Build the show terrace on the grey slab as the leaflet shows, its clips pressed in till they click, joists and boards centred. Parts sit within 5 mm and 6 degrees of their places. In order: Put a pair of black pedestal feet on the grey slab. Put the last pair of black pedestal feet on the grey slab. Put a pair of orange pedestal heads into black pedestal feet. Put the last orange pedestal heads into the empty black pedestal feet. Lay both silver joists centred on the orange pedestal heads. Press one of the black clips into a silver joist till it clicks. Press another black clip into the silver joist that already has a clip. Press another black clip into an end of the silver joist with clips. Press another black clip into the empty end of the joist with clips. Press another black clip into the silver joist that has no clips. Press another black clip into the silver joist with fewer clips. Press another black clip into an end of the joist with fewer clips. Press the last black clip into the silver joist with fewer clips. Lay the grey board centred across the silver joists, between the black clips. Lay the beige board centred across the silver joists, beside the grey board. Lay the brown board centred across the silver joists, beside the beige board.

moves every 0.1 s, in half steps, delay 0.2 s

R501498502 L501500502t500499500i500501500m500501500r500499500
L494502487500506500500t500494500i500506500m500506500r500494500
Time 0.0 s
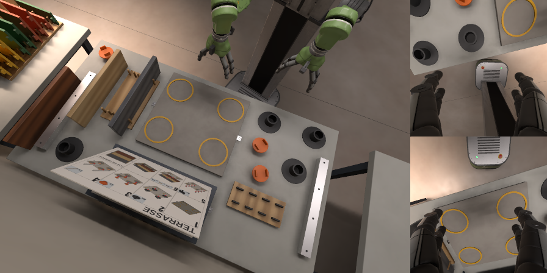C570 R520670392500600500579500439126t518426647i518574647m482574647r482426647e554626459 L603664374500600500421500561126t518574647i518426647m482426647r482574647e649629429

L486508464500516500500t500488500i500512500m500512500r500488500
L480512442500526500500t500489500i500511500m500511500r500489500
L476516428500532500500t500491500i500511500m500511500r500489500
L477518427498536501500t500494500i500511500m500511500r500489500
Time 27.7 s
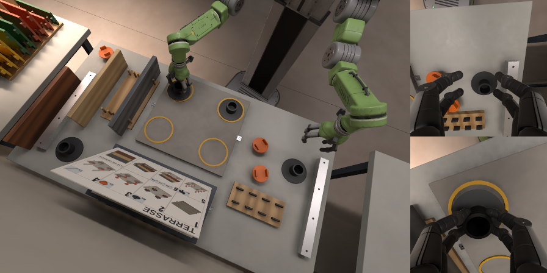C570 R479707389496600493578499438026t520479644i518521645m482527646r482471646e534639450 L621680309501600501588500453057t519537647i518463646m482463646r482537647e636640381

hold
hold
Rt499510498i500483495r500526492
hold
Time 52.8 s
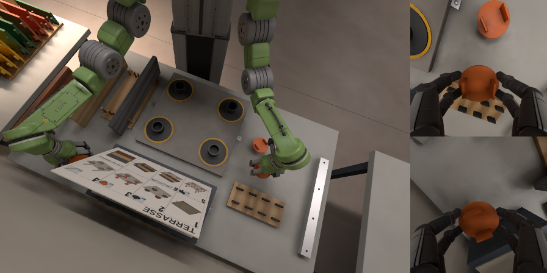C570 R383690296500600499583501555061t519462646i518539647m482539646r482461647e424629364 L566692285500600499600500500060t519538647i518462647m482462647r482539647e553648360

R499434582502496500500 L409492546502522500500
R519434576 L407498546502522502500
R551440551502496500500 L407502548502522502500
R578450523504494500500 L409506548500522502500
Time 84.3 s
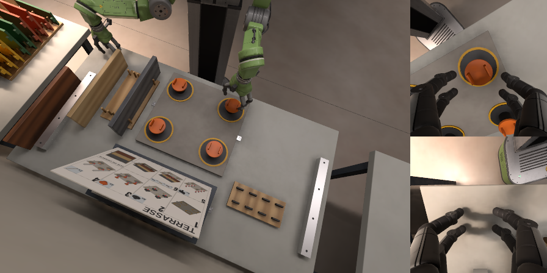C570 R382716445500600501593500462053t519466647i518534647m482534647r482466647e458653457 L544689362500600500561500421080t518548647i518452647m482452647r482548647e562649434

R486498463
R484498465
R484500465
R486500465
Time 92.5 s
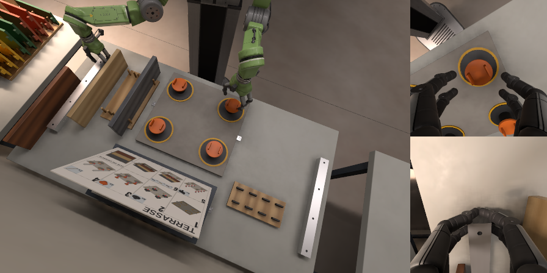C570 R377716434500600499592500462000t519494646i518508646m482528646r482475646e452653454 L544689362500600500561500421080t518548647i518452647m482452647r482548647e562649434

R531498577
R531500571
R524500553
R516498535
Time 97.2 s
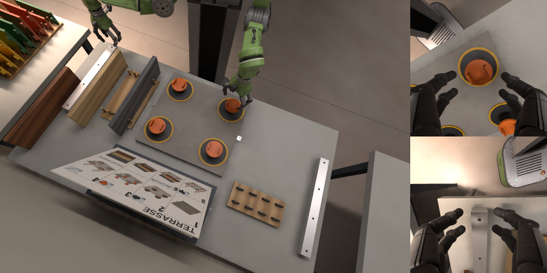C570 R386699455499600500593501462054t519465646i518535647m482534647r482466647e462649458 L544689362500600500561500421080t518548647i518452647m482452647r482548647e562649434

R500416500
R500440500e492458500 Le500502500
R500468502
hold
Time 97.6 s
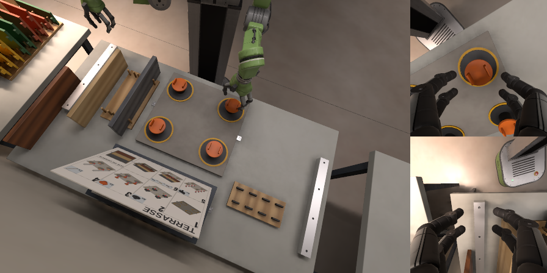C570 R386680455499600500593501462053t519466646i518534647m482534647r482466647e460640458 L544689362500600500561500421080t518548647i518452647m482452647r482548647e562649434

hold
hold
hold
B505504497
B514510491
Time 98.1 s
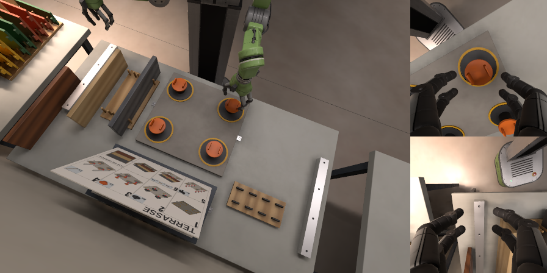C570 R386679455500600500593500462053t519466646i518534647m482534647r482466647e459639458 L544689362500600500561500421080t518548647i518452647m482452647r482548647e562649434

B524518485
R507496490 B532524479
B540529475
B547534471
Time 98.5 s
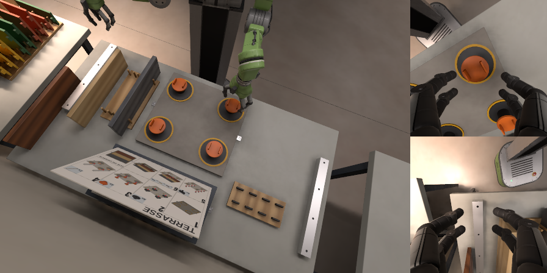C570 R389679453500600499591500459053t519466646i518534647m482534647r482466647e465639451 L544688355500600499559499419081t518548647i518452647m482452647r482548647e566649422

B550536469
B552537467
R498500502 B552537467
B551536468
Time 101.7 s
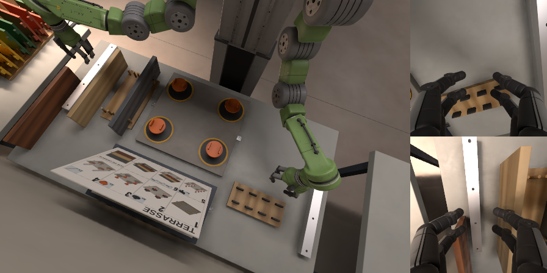C570 R368684408501600500592499460053t519466646i518534647m482534647r482466647e444634406 L591696268499600501574501432047t518532646i518469646m482469646r482531646e585650343

R503508501501498502500 L605514453497474499500i500498500r500502500
R503500503 L601512454499476498500
L593510456499476498500
L573508465497480499500
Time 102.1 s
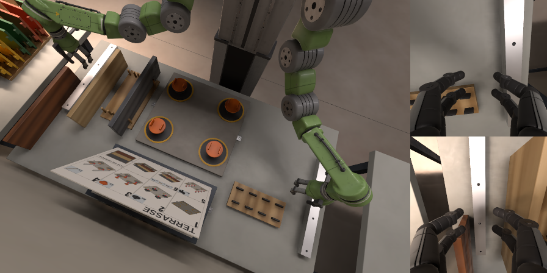C570 R365690407500600500592500461053t519466646i518534647m482534647r482466647e442636406 L616699256499600500586501450052t518534647i518466647m482467647r482534647e596647328

L551506476497488497500
R501500502 L528502489499494496500
hold
hold
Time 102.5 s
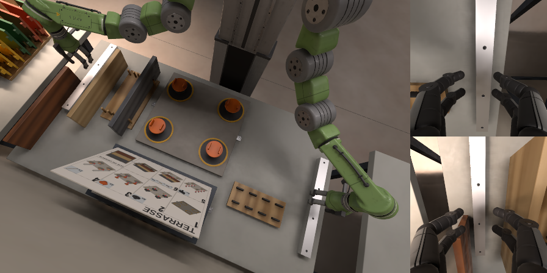C570 R366690407500600500592500461053t519466646i518534647m482534647r482466647e442636406 L629701250499600500592501460052t518534647i518466647m482467647r482534647e601643321

L500500500
hold
hold
hold
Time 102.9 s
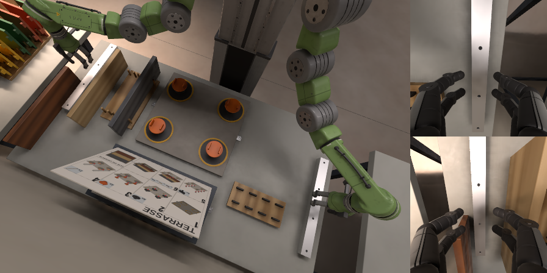C570 R365690407500600500592500461053t519466646i518534647m482534647r482466647e442636406 L631701249500600500592500461052t518534647i518466647m482467647r482534647e602643321

hold
R503522501 L503518501
R504546499 L505538503499498503500
R504564499 L505554503
R502574499 L503556501
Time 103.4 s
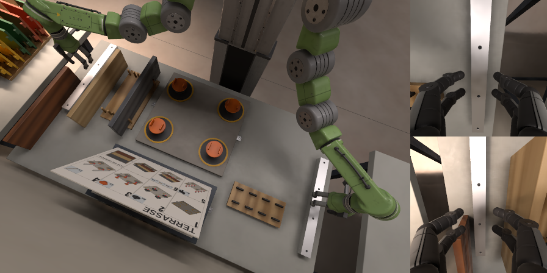C570 R365692407500600500592500461053t519466646i518534647m482534647r482466647e442637406 L631703249500600500592500461052t518534647i518466647m482467647r482534647e602643321

R502578499 L501548502
R503572501 L501534502
R501556502 L501518502
R501540502
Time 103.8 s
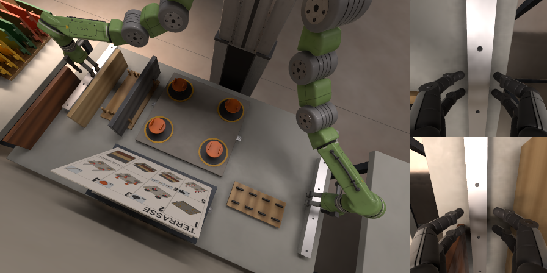C570 R366709406500600500592500461053t519466646i518534647m482534647r482466647e442642406 L631715249499600500592501462052t518534647i518466647m482467647r482534647e602645320

R501518502
hold
hold
hold
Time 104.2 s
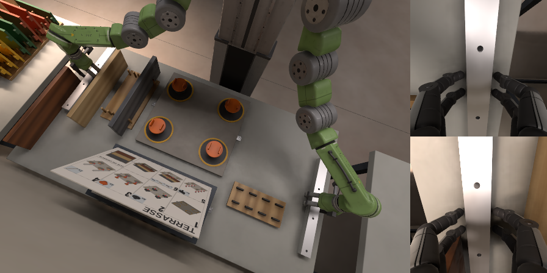C570 R366717406500600500592500461053t519466646i518534647m482534647r482466647e442643406 L631716249499600500592500462052t518534647i518466647m482467647r482534647e602645320

hold
Rt500505500i500495500m500495500r500505500 Lt500495500i500505500m500505500r500495500
R501500502
Rt500505500i500495500m500495500r500505500 Lt500495500i500505500m500505500r500495500
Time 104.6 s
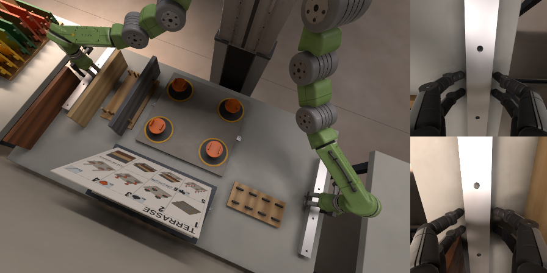C570 R366717406500600500592500461051t519467646i518533647m482533647r482467647e442643406 L631716249499600500592500462050t518533647i518467647m482467647r482533647e602645320

Rt500505500i500495500m500495500r500505500 Lt500494500i500505500m500506500r500495500
Rt500505500i500495500m500495500r500505500 Lt500494500i500505500m500506500r500494500
Rt500505500i500495500m500495500r500505500 Lt500494500i500505500m500506500r500494500
Rt500499500i500495500m500499500r500501500 L501500502t500498499i500501499m500502499r500498499
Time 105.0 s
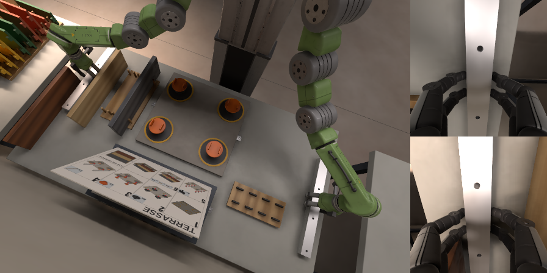C570 R366717407500600500592500461039t519473647i518527647m482527647r482473647e442643406 L631716249499600500592500462038t518527647i518473647m482473647r482527647e602645320

Rt500510497i500486496m500486496r500514496 Lt500488496i500516495m500517494r500484495
Rt500521493i500472489m500471489r500529489 Lt500478491i500530488m500531487r500470488
Rt500529488i500462481m500462481r500540481 Lt500471487i500539481m500540480r500461481
R501482502r500538481 L503488501i500538482
R501452502r500537482 L503470501m500539481r500463482
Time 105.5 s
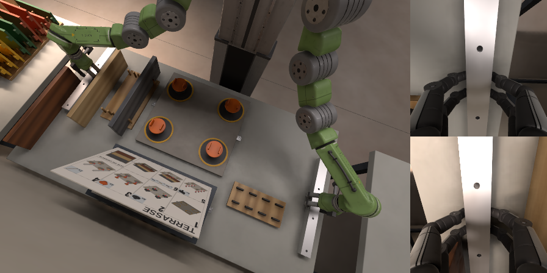C570 R366717406500600500592500461034t519475646i518525646m482525646r482475646e442643406 L631717249499600500592500462034t518525646i518475646m482475646r482525646e602645320

R499418503 L502450499t500473488
R501394504 L501440502
R501384504 L503440501
R501386502e489456499 L503454501e501494496
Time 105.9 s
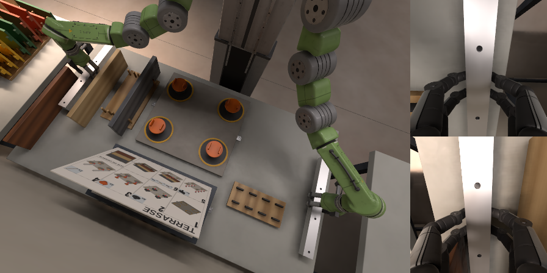C570 R366705406500600500592500461034t519475646i518525646m482525646r482475646e443641406 L631710249500600499592500462033t518524646i518475646m482475646r482524646e602644321

R500402500 L503472501
R500424500499500498500 L500486500
R501450502 L501496502
R499476503
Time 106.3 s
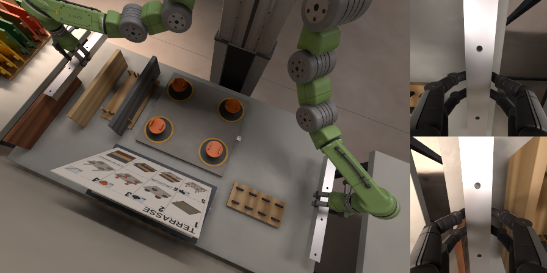C570 R366685407499600500592501461034t519475646i518525646m482525646r482475646e443634406 L631702249500600499592500462033t518524646i518475646m482475646r482524646e602643321

hold
hold
hold
B496502496
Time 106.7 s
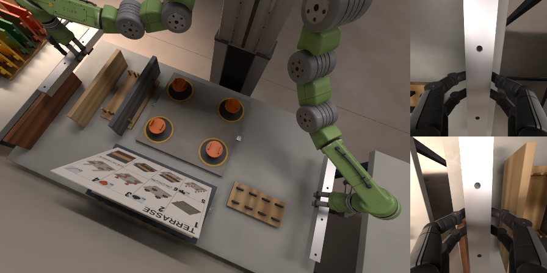C570 R366679407500600500592500461034t519475646i518525646m482525646r482475646e441631406 L631701249499600500592500462033t518524646i518475646m482475646r482524646e602643321

B486507483
B472514466
B460520452
B454523444
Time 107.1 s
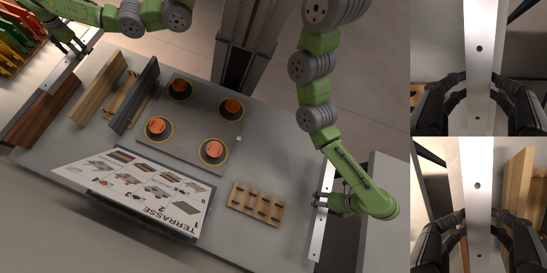C570 R368680414501600501591500458034t519475646i518525646m482525646r482475646e447631416 L628702248500600500591500459033t518524646i518475646m482475646r482524646e603643323

B453524443
B457522448
B466517460
B480510475
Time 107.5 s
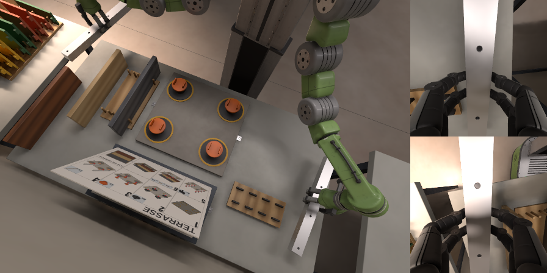C570 R388679455500600499584500445034t519475646i518525646m482525646r482475646e462631439 L621701252499600499584500446033t518524646i518475646m482475646r482524646e605644327

hold
hold
hold
hold
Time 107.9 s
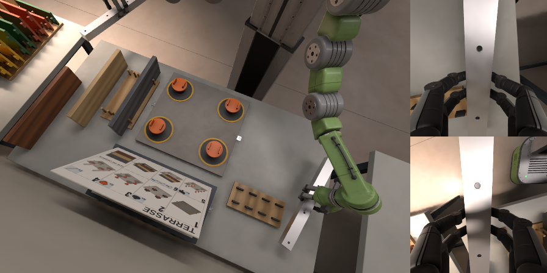C570 R402678473500600500579500438034t519475646i518525646m482525646r482475646e473631452 L617702253499600500579501439033t518524646i518475646m482475646r482524646e607643329

hold
hold
hold
hold
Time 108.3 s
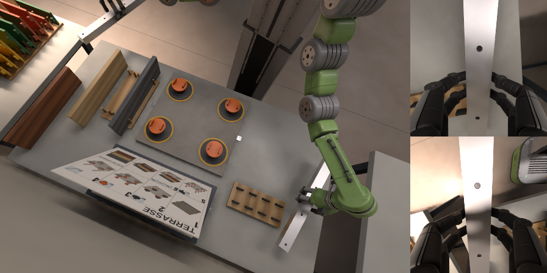C570 R400680472500600500579500439034t519475646i518525646m482525646r482475646e473631452 L615702252500600500579500439033t518524646i518475646m482475646r482524646e607643329

hold
R499498498
R507496493 L499486503
R524494471500498500500 L499458506
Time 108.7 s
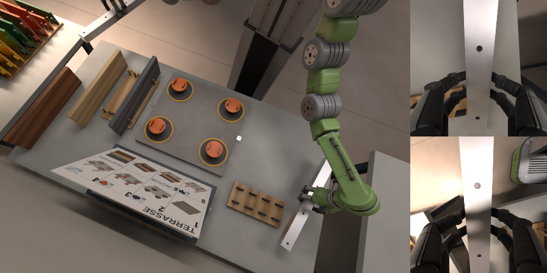C570 R401679473500600500579500439034t519475646i518525646m482525646r482475646e473631452 L616702252499600500579500439033t518524646i518475646m482475646r482524646e607643329

R540494444500496500500 L489434509
R551496420500494500500 L468420513500498500500
R557498407500494500500 L447422522501496502500
R558498404499494498500 L429434531501494502500
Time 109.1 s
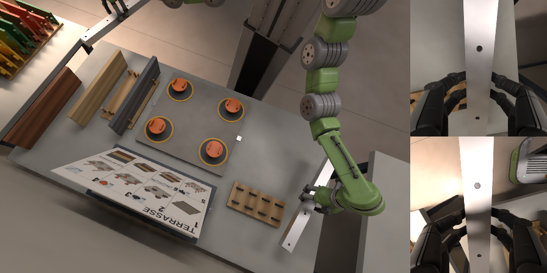C570 R406679464500600500580500440034t519475646i518525646m482525646r482475646e481635447 L614692254500600499579500439033t518524646i518475646m482475646r482524646e605641330

R558498404499492498500 L419450540503494501500
R558498404499492498500 L413462550502494499500
R559500406499494498500 L415474561500494500500
R559498406497494499500 L419484570501494502500
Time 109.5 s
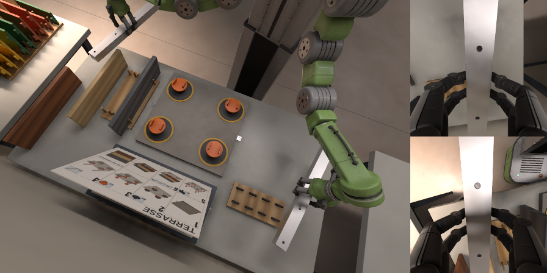C570 R417679445500600501583501444034t519475646i518525646m482525646r482475646e491638440 L600680259499600499582500442033t518524646i518475646m482475646r482524646e601639334

R560498405497492499500 L424490574502494503500
R560498405499492498500 L427494579501494502500
R559498403499494498500 L429498583503494501500
R558498404499494498500 L433498585503492501500
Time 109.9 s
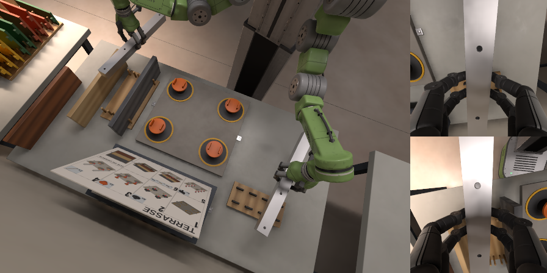C570 R431679422499600500586501449034t519475646i518525646m482525646r482475646e504641435 L581676275500600499584500446033t518524646i518475646m482475646r482524646e594639350

R559498403499492498500 L436498586501492502500
R559498403499492498500 L437498587501494502500
R559498403497494499500 L437498587503494501500
R559498403497494499500 L435498588503494501500
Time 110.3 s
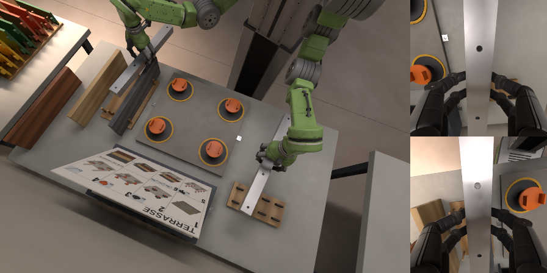C570 R442679403500600501588501452034t519475646i518525646m482525646r482475646e509641432 L568676291500600498587499451033t518524646i518475646m482475646r482524646e594638360

R559498403497492499500 L434500587502494503500e512478542
R560498405499492498500 L433500585502492503500e511480533
R559504406500494500500 L432500583503492501500
R555518411498494501500 L431504582503494501500
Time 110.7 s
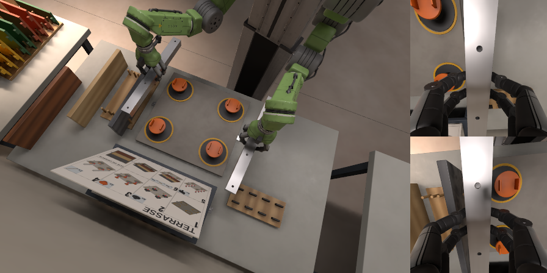C570 R456679380500600501591501458034t519475646i518525646m482525646r482475646e510642427 L552676311500600499589500455033t518524646i518475646m482475646r482524646e596635373

R546530426497494499500 L432514579501494502500
R527538457 L435530570501494502500
R511536484 L450542555
R503520498 L473544532501498502500
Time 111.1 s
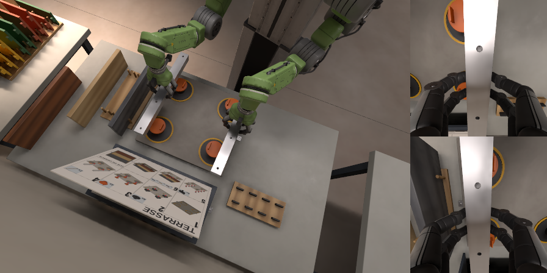C570 R466683363499600501592501461034t519475646i518525646m482525646r482475646e510646421 L539678326500600499591500459033t518524646i518475646m482475646r482524646e597634375

R503504501 L492536514
R504498502 L500518504
L501504502
hold
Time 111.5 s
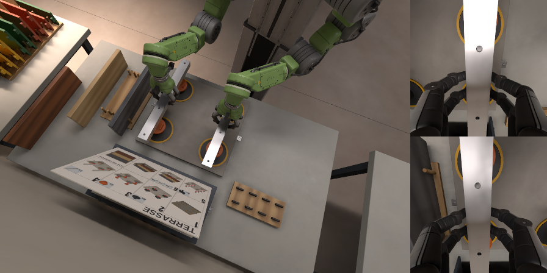C570 R467689361500600501592500462034t519475646i518525646m482525646r482475646e510649421 L531687334500600499592500461033t518524646i518475646m482475646r482524646e596637375

hold
hold
hold
Lt500474489i500538481
R502496503
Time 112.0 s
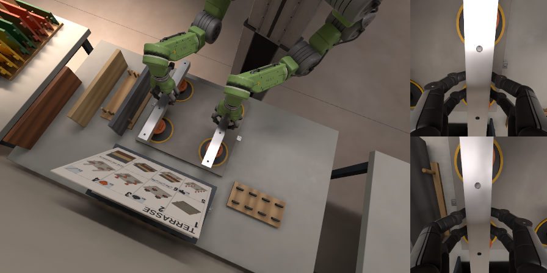C570 R467689361500600500592500462034t519475646i518525646m482525646r482475646e510649421 L531688334499600500592500461033t518524646i518475646m482475646r482524646e596638375

hold
hold
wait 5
R504514502 L508516505
R507532503 L511536507501500502500
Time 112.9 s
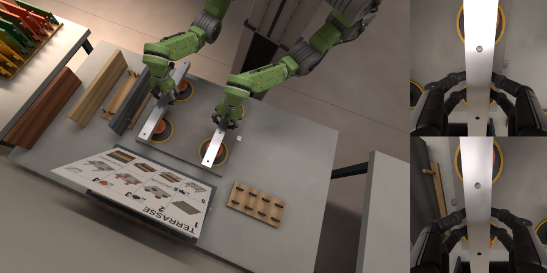C570 R467689361500600500592500462034t519475646i518525646m482525646r482475646e510649421 L531688334499600500592500461033t518524646i518475646m482475646r482524646e596638375

R505536504500498500500 L510540505
R503528501 L504532502500500500500
R503522501 L501522502
R503514501500502500500 L501514502500498500500
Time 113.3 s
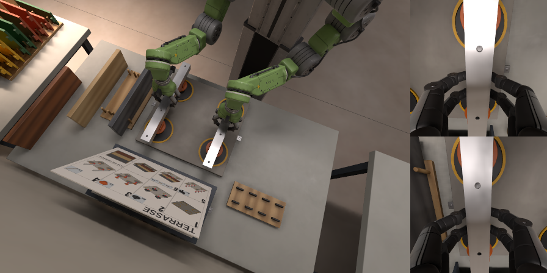C570 R468695362500600500593500462034t519475646i518525646m482525646r482475646e511652422 L533696334499600500592501461033t518524646i518475646m482475646r482524646e598640376

R501504502 L501506502
R502498503
hold
hold
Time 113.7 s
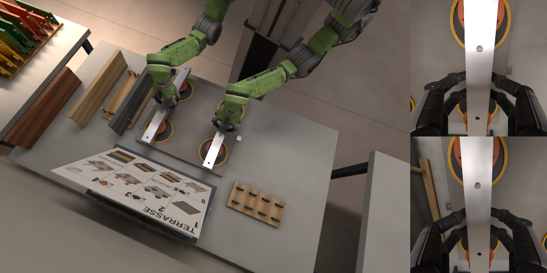C570 R468698361500600500592500462034t519475646i518525646m482525646r482475646e511653422 L532699334499600500592501462033t518524646i518475646m482475646r482524646e598641376

R501500502t500520492i500470487m500471488r500529488 L501498502t500480493i500530488m500531487r500471488
R501498502t500507498i500489497m500489497r500510497 Lt500493498i500511497m500511497r500490497
Rt500499500i500501500m500501500r500499500 Lt500501500i500499500m500499500r500501500
Rt500499500i500501500m500501500 Lt500501500i500499500m500499500r500501500
Rt500499500i500502500m500501500r500499500 Lt500501500i500499500m500499500r500501500
R503496501t500499500i500502500m500502500r500499500 L503494501t500501500i500498500m500498500r500501500
R503482501t500495500i500506500m500506500r500495500 L503480501t500505500i500495500m500494500r500505500
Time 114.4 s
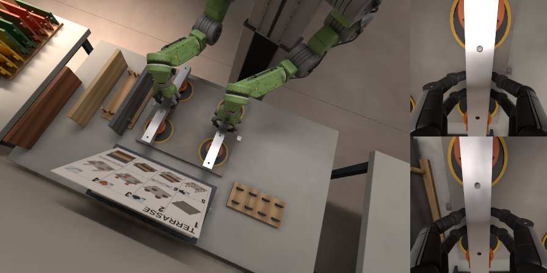C570 R468698362500600500592500462039t519473646i518527647m482527646r482473646e511653422 L532699334499600500592501462038t518527646i518473646m482473647r482527646e598641376

R501466502t500492500i500506500m500507500r500493500 L501466502t500507500i500493500m500493500r500507500
R501454502t500495500i500505500 L502456503t500505500i500495500m500495500
R501448502r500497500 L501450502m500498500r500503500
R503454501 L501456502
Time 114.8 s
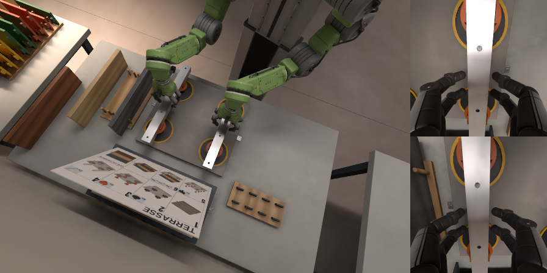C570 R468692362500600500592500462051t519466646i518533647m482533646r482467646e511651422 L532692334499600500592501462050t518533646i518467646m482466647r482533646e597639376

R501468502 L501468502
R501484502e500482500 L501482502e497496499
hold
hold
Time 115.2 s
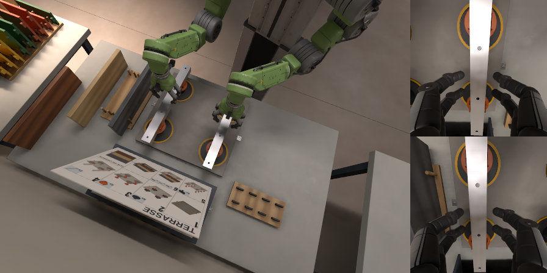C570 R468685362500600500592500462052t519466646i518534647m482534646r482466646e510648421 L533685334499600500592501462051t518533646i518466646m482466647r482533646e597636375

hold
L504498483500510500500t500497500i500502500m500503500r500498500e490512492
L505498463500520500500t500492500i500508500m500508500r500492500
L504498450500528500500t500488500i500512500m500512500r500488500
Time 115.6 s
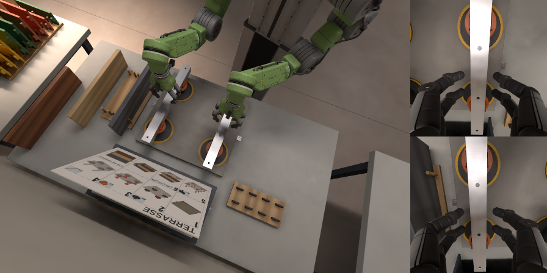C570 R468685362500600500592500462052t519466646i518534647m482534646r482466646e510646421 L533685333499600500591501459050t518533646i518466646m482467647r482533646e596637375

L506498442500532500500t500488500i500512500m500512500r500488500
L508500438500536500500t500499500i500504500m500504500r500496500
L506498439498536501500t500493498i500511497m500511497r500489497
L506498439497536499500t500498500i500502500m500502500r500498500
